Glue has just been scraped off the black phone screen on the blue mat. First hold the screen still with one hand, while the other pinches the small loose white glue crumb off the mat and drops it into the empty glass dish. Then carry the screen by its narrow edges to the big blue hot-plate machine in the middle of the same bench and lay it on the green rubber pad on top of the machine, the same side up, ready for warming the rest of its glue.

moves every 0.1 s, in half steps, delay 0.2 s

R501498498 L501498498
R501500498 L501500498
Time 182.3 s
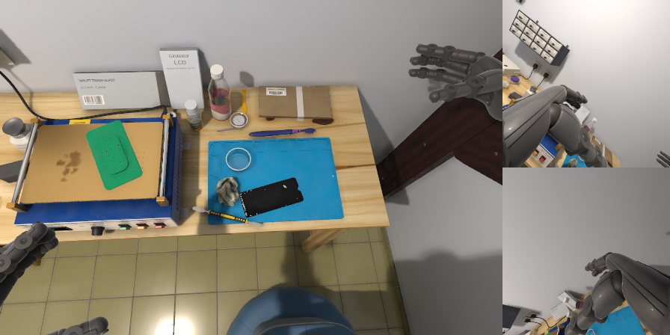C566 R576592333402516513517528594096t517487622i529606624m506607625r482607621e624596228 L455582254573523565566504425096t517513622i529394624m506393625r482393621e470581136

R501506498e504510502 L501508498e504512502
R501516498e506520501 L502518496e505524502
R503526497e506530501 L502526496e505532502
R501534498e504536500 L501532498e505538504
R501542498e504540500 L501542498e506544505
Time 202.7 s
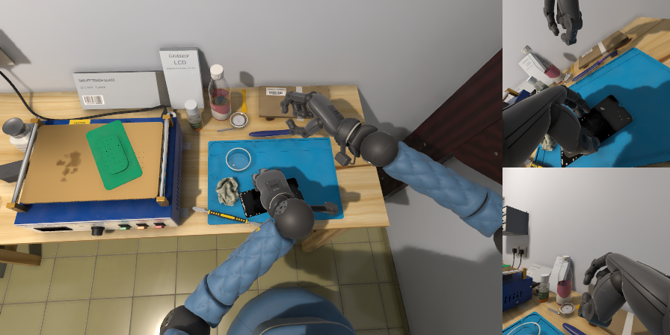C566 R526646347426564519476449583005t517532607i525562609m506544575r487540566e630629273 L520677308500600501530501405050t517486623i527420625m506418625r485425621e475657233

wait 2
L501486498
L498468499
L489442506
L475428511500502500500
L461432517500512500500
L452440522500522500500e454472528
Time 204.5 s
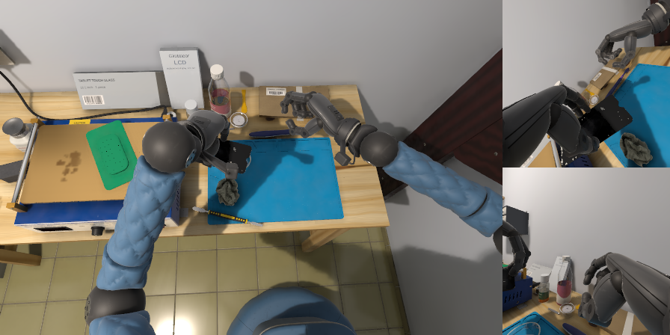C566 R525646347426564519476449583005t517532607i525562609m506544575r487540566e630629273 L481637323500600500468500405050t516485623i527420625m506418625r485425621e444634245

L403482502500538500500
L402490499500538500500
L403502495499538502500
L407512493499538502500
L409520492501536503500
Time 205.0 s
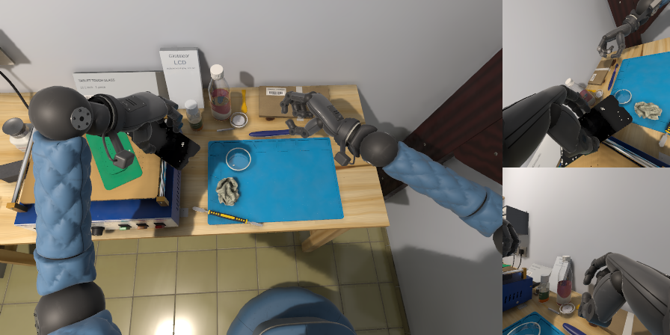C566 R525646347426564519476449583005t517532607i525562609m506544575r487540566e630629273 L454632325500600500437500422050t516485623i527420625m506418625r485425621e434623244

L416526492502536501500
L430526494500534500500
L449522496499528502500
L472512498501518503500
L490502498501508503500
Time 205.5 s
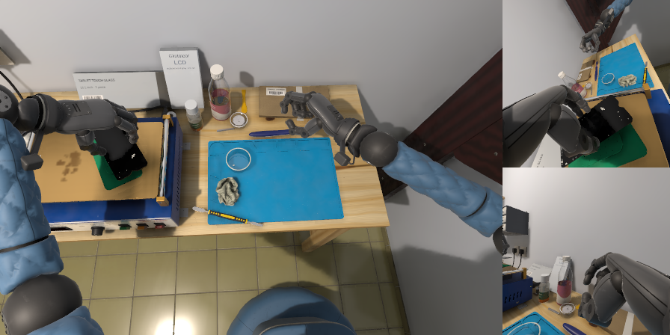C566 R525646347426565519476449583005t517532607i525562609m506544575r487540566e630629273 L431639323501600499415500447050t516486623i527420625m506418625r485425621e431614247

L499498497
hold
hold
hold
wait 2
L506496496
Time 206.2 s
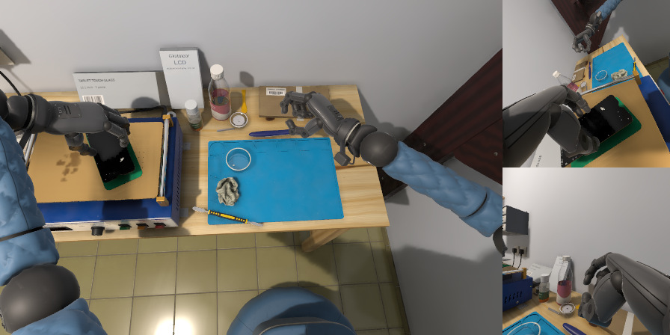C566 R525646347426564519476449583005t517532607i525562609m506544575r487540566e630629273 L428640323499600500412499452050t516485623i527420625m506418625r485425621e431613248

hold
hold
hold
L502508496
L502522495501500498500
L502522495
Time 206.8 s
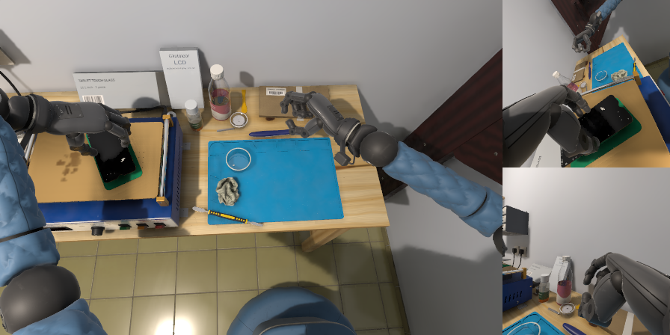C566 R525646347426564519476449583005t517532607i525562609m506544575r487540566e630629273 L428641323499600500412499452050t516485623i527420625m506418625r485425621e431614247

L503514497
hold
hold
hold
Lt501492500i500505500m500503500r500499500
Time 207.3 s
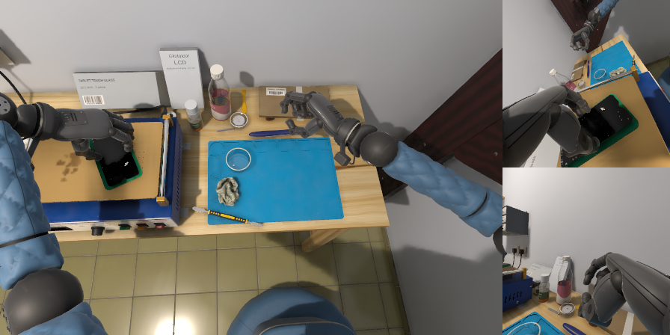C566 R525646347426564519476449583005t517532607i525562609m506544575r487540566e630629273 L429645323500600500412500452050t516486623i527421625m506418624r485425621e432616247

Lt501499500i500499500m500499500r499493500
L502494496t500508500i501492500m500494500r499488500
L502492496t500511500i501490500m500493500r499487500
L503484497i501491500m500494500
L503474497i500496500
L502458496502498495500
L502448495507498490500
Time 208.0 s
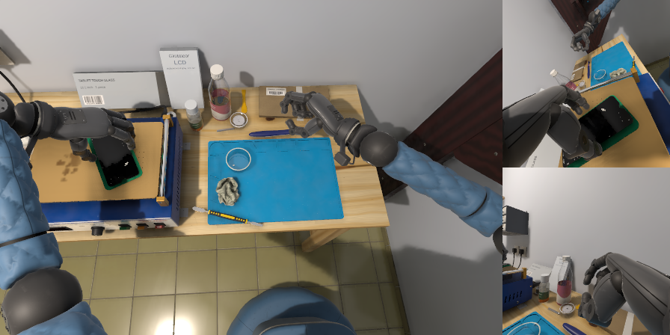C566 R525646347426564519476449583005t517532607i525562609m506544575r487540566e630629273 L429642323500600500412500452069t516496624i527410625m506411625r484410621e431615247

L504446491514498484500
L506448487520498476500
L505452485520496472500
L506456481520496472500
L512462479521496472500
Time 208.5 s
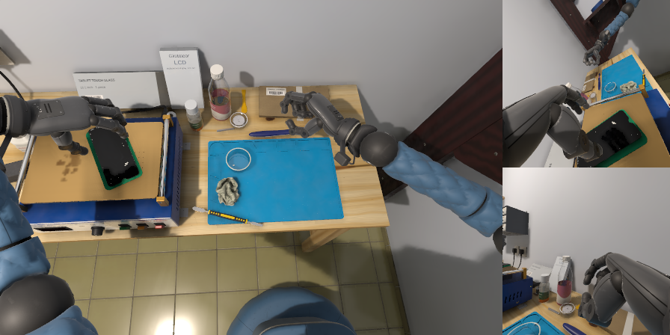C566 R525646347426564519476449583005t517532607i525562609m506544575r487540566e630629273 L430629321518597513415522451070t516496624i527410625m506410625r484410621e429615243

L513468477521496472500
L512476479517498477500
L510484483513498482500
L507490490
hold
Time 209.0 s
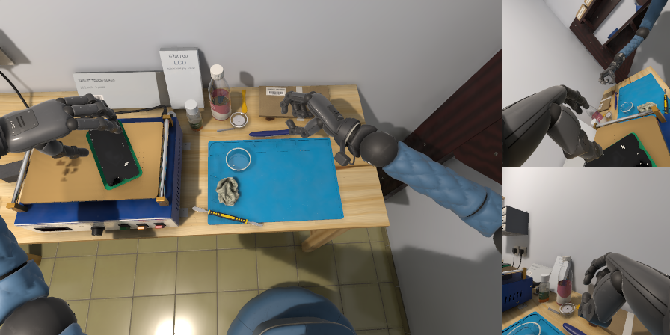C566 R525646347426564519476449583005t517532607i525562609m506544575r487540566e630629273 L433622317539587531425549455070t516496624i527410625m506410625r484410621e429623236

L503496497500500500500
hold
hold
hold
hold
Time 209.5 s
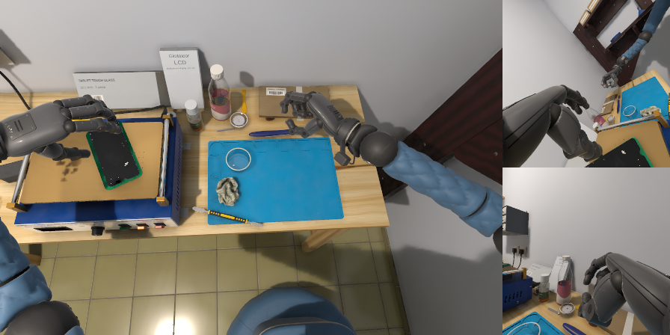C566 R525646347426564519476449583005t517532607i525562609m506544575r487540566e630629273 L433621317540586531426550455070t516496624i527410625m506410625r484410621e429624236

hold
hold
hold
hold
hold
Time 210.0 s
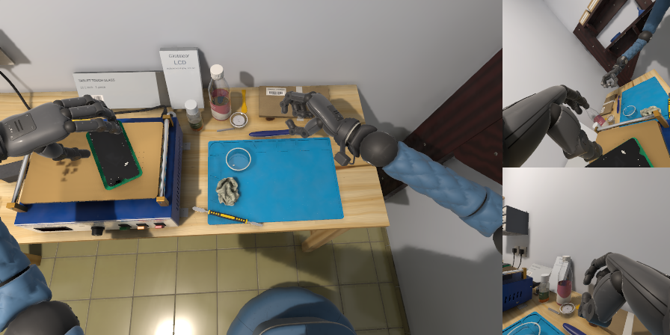C566 R525646347426564519476449583005t517532607i525562609m506544575r487540566e630629273 L433621317540586531426550455070t516496624i527410625m506410625r484410621e429624236

done
